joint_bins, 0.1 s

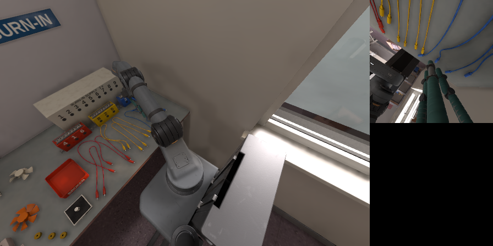R joints 27 -9 67 47 -57 141 -147, 482 -176 82, -67 18 -72, 70 -19 -69, 24. Torso joints 702. Base. Camera -18 109 725, 33 -47 -82, -82 -58 0

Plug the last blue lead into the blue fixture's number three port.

127 126 134 125 126 122 125 48 128 128 128 128
